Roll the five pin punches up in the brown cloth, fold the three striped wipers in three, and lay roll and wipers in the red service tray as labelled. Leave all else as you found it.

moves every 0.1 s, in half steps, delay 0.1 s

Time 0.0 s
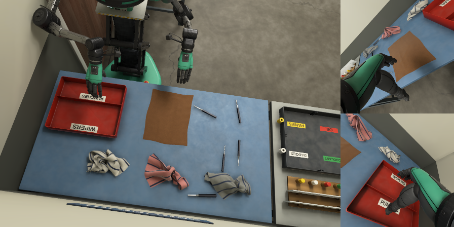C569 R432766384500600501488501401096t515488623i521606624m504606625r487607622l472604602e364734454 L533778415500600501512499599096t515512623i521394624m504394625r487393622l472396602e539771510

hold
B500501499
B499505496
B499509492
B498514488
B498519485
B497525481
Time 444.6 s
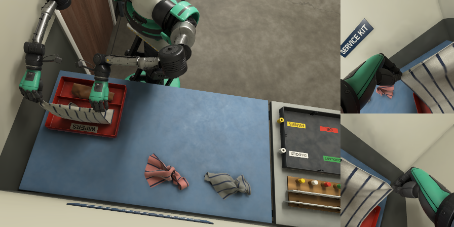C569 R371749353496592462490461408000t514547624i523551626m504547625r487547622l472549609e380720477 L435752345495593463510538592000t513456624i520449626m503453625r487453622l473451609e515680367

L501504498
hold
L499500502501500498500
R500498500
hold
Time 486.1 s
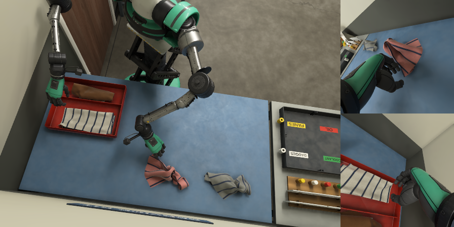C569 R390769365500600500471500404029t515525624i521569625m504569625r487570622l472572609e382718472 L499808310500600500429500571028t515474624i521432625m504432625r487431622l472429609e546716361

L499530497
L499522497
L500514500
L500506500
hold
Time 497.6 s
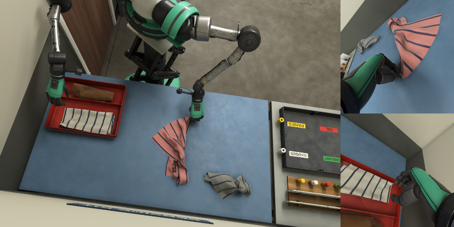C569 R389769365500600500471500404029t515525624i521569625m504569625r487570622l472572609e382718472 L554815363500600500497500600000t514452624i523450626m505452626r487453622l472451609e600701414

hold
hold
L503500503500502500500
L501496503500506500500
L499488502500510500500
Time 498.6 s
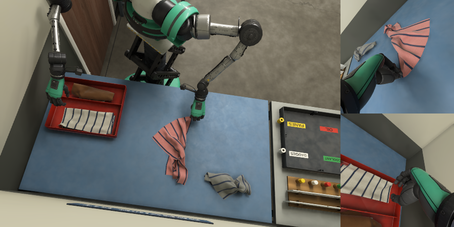C569 R389769365500600500471500404029t515525624i521569625m504569625r487570622l472572609e382718472 L554811364500600500515499599000t514453624i522449626m504450626r487451622l472449609e600696418

L498494499499526502500t501507500i499496500m500495499r500494500l499494500
L500494500500526500500t502502500i500496500m500499499r500499500l500498500
L500496500500526500500t502506500i500491501m500493500r500493500l500493500
L499496502498526499500t502501500i500498499m500499500r500499500l501499500
L498496499498526499500t502506500i500495499m500494500r500494500l500494500
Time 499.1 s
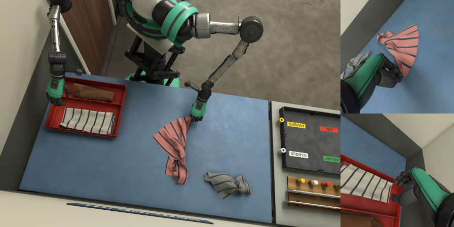C569 R389769365500600500471500404029t515525624i521569625m504569625r487570622l472572609e382718472 L554810364500600500540500592002t514463624i521448626m504443625r487443622l472441609e600693420

L500498500500524500500t501501500i500493500m500499500r500499500l500499500
L500500500500518500500t500506500i500489500m500494500r500494500l500494500
L500500500500510500500t500510500i500487500m500490500r500491500l500491500
L500500500500504500500t500515500i500485500m500488500r500486500l500488500
Lt500517500i500483500m500487500r500484500l501487500
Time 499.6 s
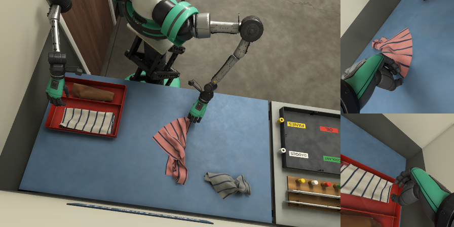C569 R390769365500600500471500404029t515525624i521569625m504569625r487570622l472572609e382718472 L554809364500600500552500586021t515471624i521435625m504435625r487435622l472433609e600693421

Lt500513500i500487500m500487500r500487500l501489500
Li500493500l500492500
Ll500495500
hold
hold
hold
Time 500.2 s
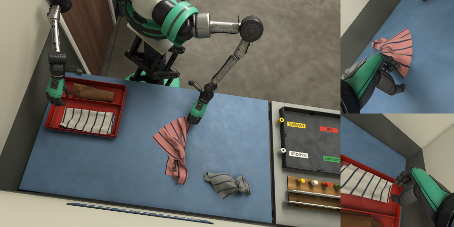C569 R390769365500600500471500404029t515525624i521569625m504569625r487570622l472572609e382718472 L554809364500600500552500585052t515487624i521420625m504420625r487419622l473418609e600693421

L499498502
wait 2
L500500500
L498500499
L495500496500502500500 B500500502
L491500495 B500500505
L489500494500504500500 B500500508
L486500493500504500500 B500500510
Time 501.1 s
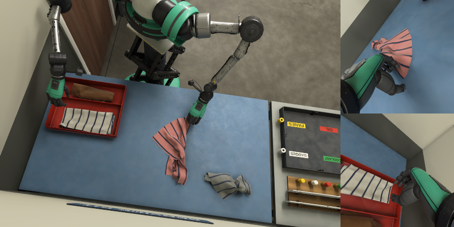C569 R390769364500600500472500404029t515525624i521569625m504569625r487570622l472572609e382718472 L553809364500600500552500585052t515487624i521420625m504420625r487419622l473418609e600693420

L480498491500506500500 B500500512
L477498488500506500500 B500500514
L473500486500506500500 B500500517
L470500483500508500500 B500500519
L467498484500508500500 B500500520
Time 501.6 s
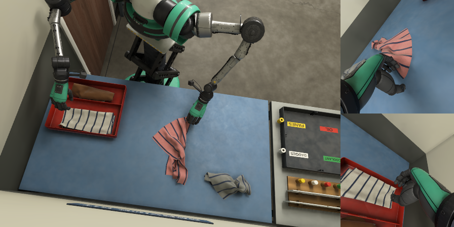C569 R396769359500600500477500403029t515525624i521569625m504569625r487570622l472572609e382718467 L553810364500600500552500585052t515487624i521420625m504420625r487419622l473418609e602693419

L465498484500508500500 B500500521
L464498483500510500500 B500500523
L464500481500510500500 B500500524
L462500480500510500500 B500500524
L460498480500510500500 B500500524
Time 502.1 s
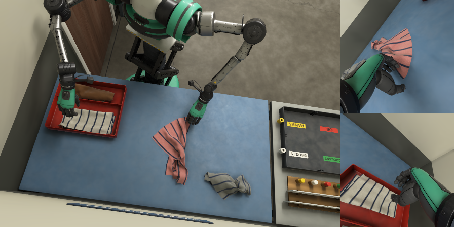C569 R406769352500600500485500401029t515525624i521569625m504569625r487570622l472572609e383718458 L553810364500600500553500585052t515487624i521420625m504420625r487419622l473418609e604694418

L460498480500510500500 B500500525
L462498480500510500500 B500500525
L462500480498510499500 B500500524
L464498481498510499500 B500500523
L464498483500508500500 B500500522
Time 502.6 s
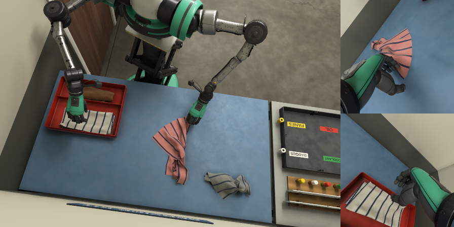C569 R417769344500600500493500400029t515525624i521569625m504569625r487570622l472572609e385718448 L553810364500600500553500585052t515487624i521420625m504420625r487419622l473418609e606695418

L467498484500508500500 B500500521
L469500485500508500500 B500500520
L473498486500508500500 B500500518
L475498487500506500500 B500500516
L479498488500506500500 B500500513
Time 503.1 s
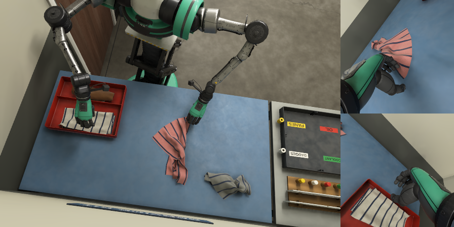C569 R426769339500600500501500400029t515525624i521569625m504569625r487570622l472572609e387718440 L553809364500600500553499585052t515487624i521420625m504420625r487419622l473418609e608697420

L482500492 B500500511
L486500493499504502500 B500500509
L491498495 B500500507
L494498498
B500500501
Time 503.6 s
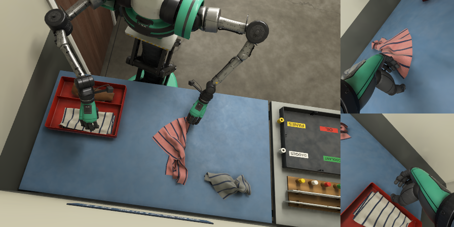C569 R431769337500600500504500400029t515525624i521569625m504569625r487570622l472572609e388718436 L553809364500600500553500585052t515487624i521420625m504420625r487419622l473418609e609699422

hold
L500500500
hold
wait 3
Le505510510
Le507516515
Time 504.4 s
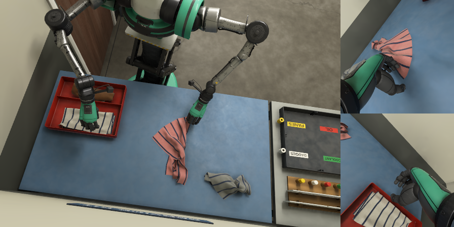C569 R431769337500600500504500400029t515525624i521569625m504569625r487570622l472572609e388718436 L553809364500600500553500585052t515487624i521420625m504420625r487419622l473418609e609699422

Le509520518
Le509516518
Le507514515
Le505518515
Le507516517
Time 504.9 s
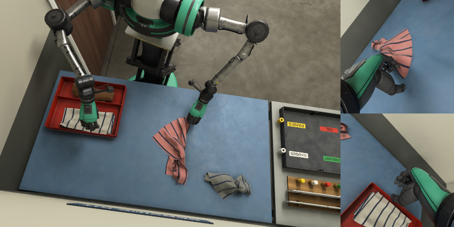C569 R431769337500600500504500400029t515525624i521569625m504569625r487570622l472572609e388718436 L553809364499600500553500585052t515487624i521420625m504420625r487419622l473418609e611703426

Le507516517
Le505520517
Le506522519
Le506520519
Le505518517
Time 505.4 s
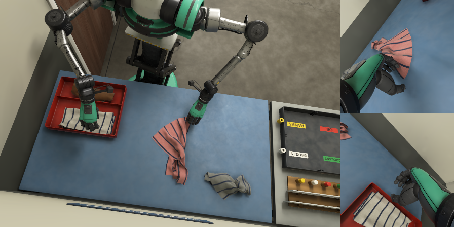C569 R431769337500600500504500400029t515525624i521569625m504569625r487570622l472572609e388718436 L553809364499600500553500585052t515487624i521420625m504420625r487419622l473418609e613709432

L501500503e505524521
Le506528525
Re500502500 Le503532527
Le501534528
Le500536530
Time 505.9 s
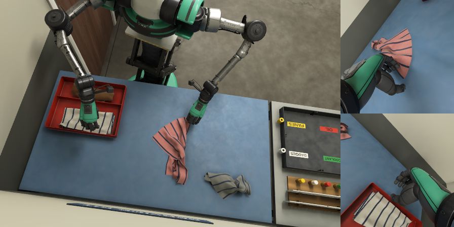C569 R431769337500600500504500400029t515525624i521569625m504569625r487570622l472572609e388718436 L553809364500600500553500585052t515487624i521420625m504420625r487419622l473418609e614715436

Le498542531
L500500500e497536527
Le498518512
hold
hold
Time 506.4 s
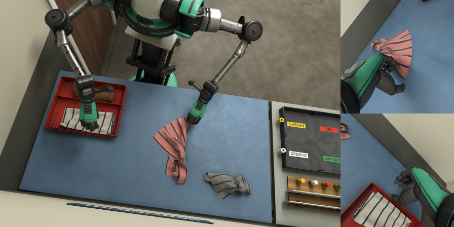C569 R431769337500600500504500400029t515525624i521569625m504569625r487570622l472572609e388718436 L553809364500600500553500585052t515487624i521420625m504420625r487419622l473418609e613723443

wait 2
L496500499 B500500502
L494500498500502500500 B500500504
L491500495 B500500505
L489498494500502500500 B500500506
L487498493500504500500 B500500508
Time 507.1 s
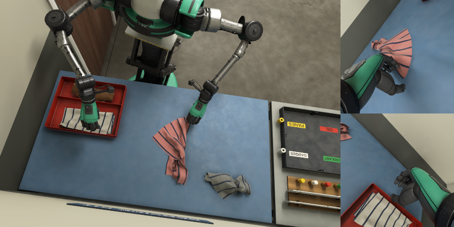C569 R432769337500600500505500400029t515525624i521569625m504569625r487570622l472572609e389718435 L553810364500600500553500585052t515487624i521420625m504420625r487419622l473418609e613723442

L484498492500504500500 B500500510
L482500490500504500500 B500500511
L481500489500506500500e497502478 B500500513
L479500488500506500500 B500500514
L475498487500506500500 B500500516
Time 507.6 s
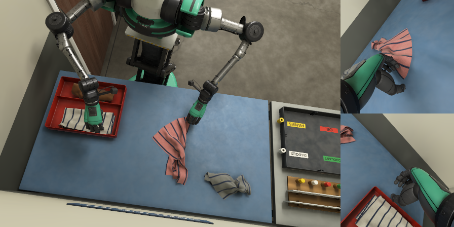C569 R437769335500600500508500400029t515525624i521569625m504569625r487570622l472572609e390718432 L553810364500600500553500585052t515487624i521420625m504420625r487419622l473418609e614722441

L473498486500506500500 B499500517
L473498486500508500500 B499500518
L471498486500508500500 B500500519
L469500485500508500500 B500500520
L466500482500508500500 B500500521
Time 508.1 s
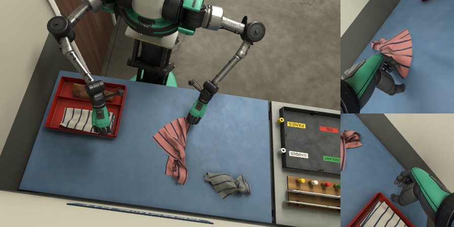C569 R446769332500600500515500401029t515525624i521569625m504569625r487570622l472572609e393718425 L553809364500600500553500585052t515487624i521420625m504420625r487419622l473418609e615720439

L464498481500508500500 B500500522
L464498483500508500500 B500500523
L462500480500510500500 B500500524
L462500480500510500500 B500501524
L460498480499510502500 B500501525
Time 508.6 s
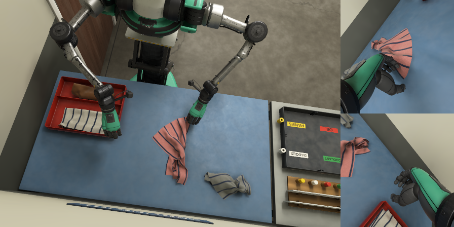C569 R457769328500600500523500403029t515525624i521569625m504569625r487570622l472572609e397718418 L553810364500600501553499585052t515487624i521420625m504420625r487419622l473418609e615713434

L460498480499510502500 B499500525
L460498480500510500500 B499500526
L460498482498510499500 B500500526
L460498482498510499500 B500500526
L459498479500510500500 B500500526
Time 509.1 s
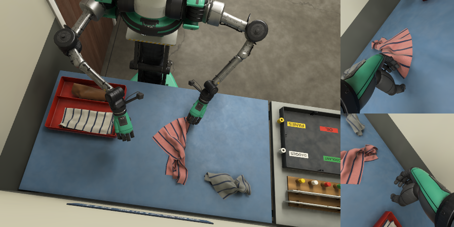C569 R473769326500600500532500405029t515525624i521569625m504569625r487570622l472572609e404718408 L553810364500600500553500585052t515487624i521420625m504420625r487419622l473418609e614709432

L459500477500510500500 B499500525
L460498480500510500500 B500500525
L462498482500510500500 B500500525
L460498482500510500500 B500500525
L462500480500510500500 B499500525
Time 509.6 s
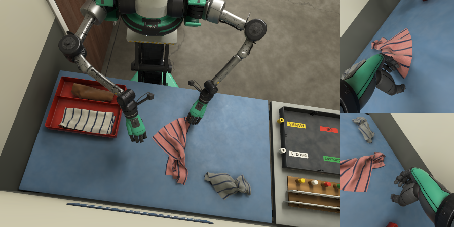C569 R486769325500600500541500409029t515525624i521569625m504569625r487570622l472572609e411718400 L553809364500600501553500585052t515487624i521420625m504420625r487419622l473418609e611707431

L462498480500510500500 B500500524
L464498481500510500500 B500500523
L466498482500508500500 B500500522
L468500482499508502500 B499500521
L469500485497508501500e477494469 B500500520
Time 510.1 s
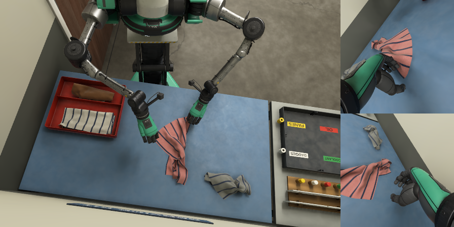C569 R499769325500600500548500413029t515525624i521569625m504569625r487570622l472572609e417718394 L553809364500600501552499585052t515487624i521420625m504420625r487419622l473418609e609706432

L470500488498508499500e478490471 B500500519
L471498486500508500500e480492474 B500500518
L474496484500506500500e480496474 B500500517
L477500488500506500500e484498480 B500500516
L478500490500506500500e484498480 B500501514
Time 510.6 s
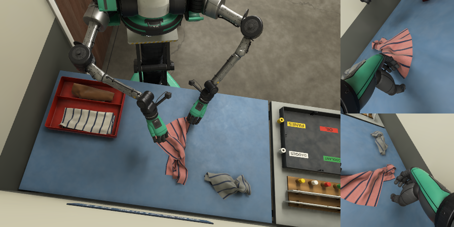C569 R508769325500600500554500416029t515525624i521569625m504569625r487570622l472572609e421718390 L553809364499600500553500585052t515487624i521420625m504420625r487419622l473418609e607704432

L481496489 B500501513
L483502494500504500500 B500500511
L486496491500504500500 B499499510
L486498493500504500500 B500500508
L489500496 B500500507
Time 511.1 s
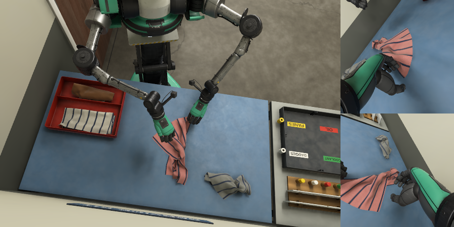C569 R515769326500600500557500418029t515525624i521569625m504569625r487570622l472572609e425718387 L553809364499600500552500585052t515487624i521420625m504420625r487419622l473418609e605703433

L492500497500502500500 B500500505
L497500497 B500500503
hold
hold
hold
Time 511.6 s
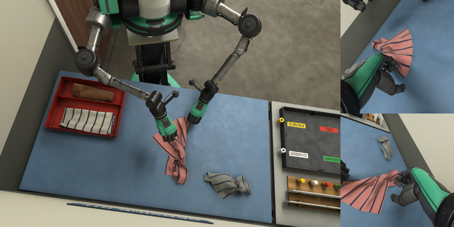C569 R517769327500600500559500419029t515525624i521569625m504569625r487570622l472572609e427718385 L553809364499600500552500585052t515487624i521420625m504420625r487419622l473418609e605703433

R497506501500496500500t500499500m500501500l500501500
R492514504500492500500t500498500i500502500m500502500r500502500l500502500
R486528504500484500500
R481540506500478500500t500498500i500502500m500502500r500502500l500502500
R478548507500474500500t501498500i500502500m500502500r500502500l500502500
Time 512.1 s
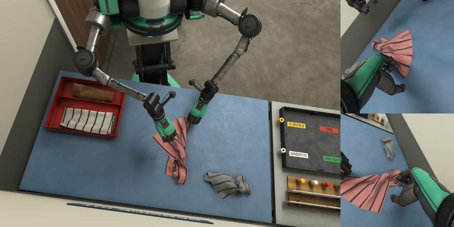C569 R515775327500600500567500426033t514523624i521571625m504571625r487572622l472574609e424721386 L553809364499600500552500585052t515487624i521420625m504420625r487419622l473418609e605703433

R478550507500474500500t501498500i500502500m500502500l500502500
R477550507500474500500t500497500i500502500m500502500r500502500l500502500
R477550507500472500500i500502500m500502500r500502500l500502500
R477550507500472500500t500497500i500502500m500503500r500503500l500503500
R478550509500472500500i500502500
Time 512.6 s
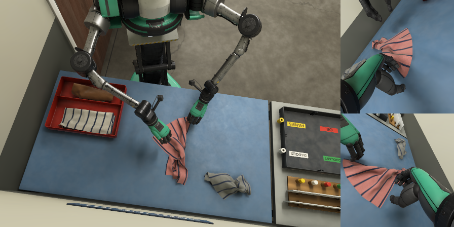C569 R509788329500600500583500444040t515519624i521574625m504574626r487575622l472577609e419727389 L553809364499600500552500585052t515487624i521420625m504420625r487419622l473418609e605703433

R478550507500474500500t500497500i500503500m500503500r500503500l500503500e491518507
R478550507500474500500
R477550507500472500500t500497500i500502500m500502500r500502500l500502500
R476550509500472500500i500502500m500502500r500502500l500502500
R478548507500474500500t500497500i500502500m500502500r500502500l500502500
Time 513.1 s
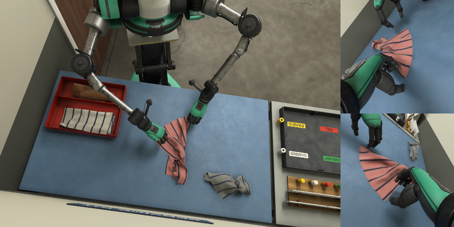C569 R503800331500600500593500464047t515516624i521578625m504578626r487578622l472580609e418732390 L553809364499600500552500585052t515487624i521420625m504420625r487419622l473418609e605703433

R480546508500476500500i500502500r500502500l500502500
R485534505500480500500m500502500
R490522505500486500500
hold
R500502500
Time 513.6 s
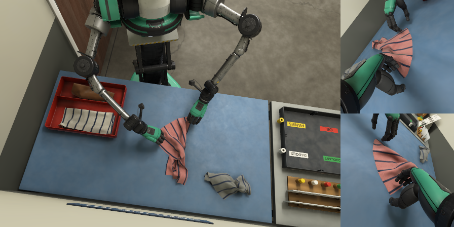C569 R499809332500600500598500480051t515514624i521580625m504581626r487580622l472582609e419738392 L553809364499600500552500585052t515487624i521420625m504420625r487419622l473418609e605703433

R500500500
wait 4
R498500499
hold
hold
hold
R500500500500498500500 L500500500500502500500
R500502500 L500502500500506500500e494496494
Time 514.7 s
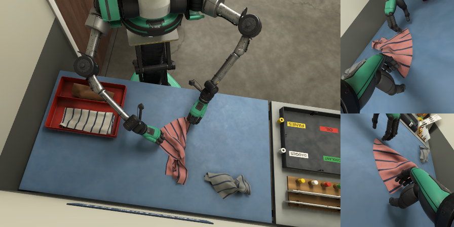C569 R499809332500600500598500480051t515514624i521580625m504581626r487580622l472582609e419738392 L553809364499600500552500585052t515487624i521420625m504420625r487419622l473418609e605703433

R500506500500494500500 L498506499500510500500e488494487
R498510499498492499500 L496510499500514500500e484494484
R496512499498490499500e504506501 L499512497499516497500e494510492
R496512499500490500500e510504497 L499510497501518498500e511530506
R499508497500490500500 L496510499500518500500e519544517
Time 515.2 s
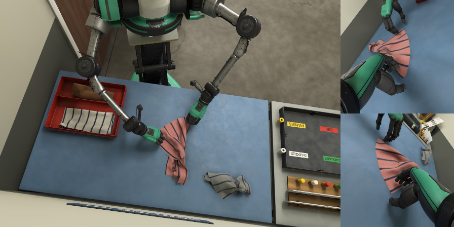C569 R499811332500600500599499485051t515514624i521580625m504581626r487580622l472582609e421739392 L553811363500600500560500580052t515487624i521420625m504420625r487419622l473418609e602702430

R500508500500490500500 L498508499499518502500
R498508499 L500508500500514500500
R498506499499496502500 L500504500500508500500
hold
L500500500
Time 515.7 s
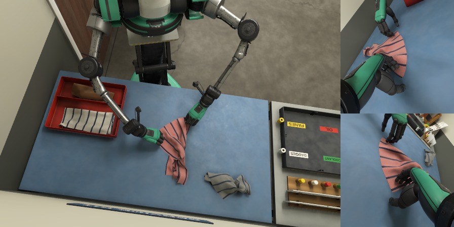C569 R498813332500600500600500492051t515514624i521580625m504581626r487580622l472582609e424740392 L553814363500600500570500572052t515487624i521420625m504420625r487419622l473418609e606712434

hold
hold
R500502500501500496500 L499504502497500501500
R498510499501502492500 L501512503494502504500
R496514499 L501514503
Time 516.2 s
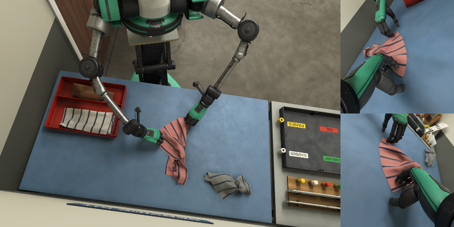C569 R498814331501600500600499493051t515514624i521580625m504581626r487580622l472582609e424740392 L552814363499600499570501571052t515487624i521420625m504420625r487419622l473418609e606713434

R498510499499500496500 L502512501497500503500
R500508500 L500510500
hold
L500508500
hold
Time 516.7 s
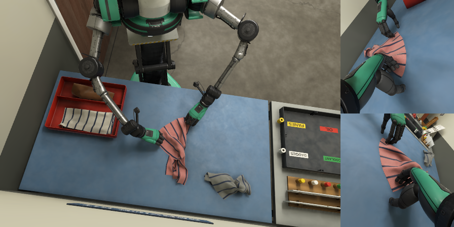C569 R498815331504600500600496492052t515513624i521580625m504581626r487580622l472582609e424742393 L553815363498600497570504571053t515487624i521420625m504420625r487419622l473418609e607716436

L499506502
Lt500499500
hold
L500506500
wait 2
R500506500t500503500i500499500m500499500r500498500l500498500 Lt500497500i500501500r500504500l500504500
Rt500509500i500496500m501497500 L498506499t500490500i500505500m500502500r500506500l500505500
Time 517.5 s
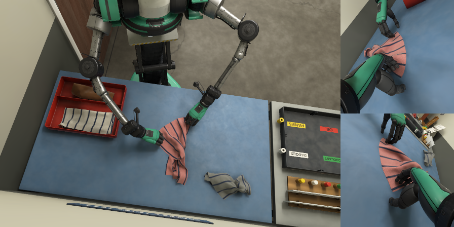C569 R498815331504600500600496492052t515513624i521580625m504581626r487580622l472582609e424742393 L553815363498600497570504571053t515487624i521420625m504420625r487419622l473418609e607716436

R502506501t501517498i499492499m501495499r500497500l500497500 Lt501482498i500509499m500504499
R504506499t502527495i499487498m500492498 L497506497t502472495i500513498m500507499l500503500
Rt502524494i500487498m500492498r500496500l500496500 L497506497t502477494i500512498m500508499r500504500l500504500
R504504499t499491502i500503501m500499501 L497504497500500500500t501487496i500509498m500508499r500506500l500507500
R502502501t498486504i500505502r500495500l500495500 L498502499t498516504i500495502m500502501r500502500l500502500
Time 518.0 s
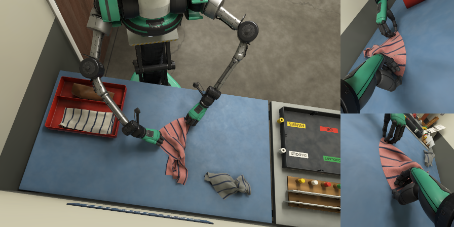C569 R499815331504600500600496492015t517539620i521566624m504571624r487576622l472577609e425742393 L552816362497600497570504571014t517460619i521434623m504428624r487427622l473425609e607716435

R504504501t499486504i500507502m500500502r500497500l500497500 L498504499i500491503m500499502
R502508501t500494501i500501500m500499500r500496500l500496500 L497504497t499512504i500494502r500501500l500501500
R503508499t500502500i500496499m500498499r500494500l500494500 Lt499509503m500501501l500501500
Rt501512497i500490498m500496498 L499508497t500506502i500501500m500501500r500504500l500504500
R503508499t502523493i500486497m500494498 Lt500495499i500506499m500503499r500506500l500506500
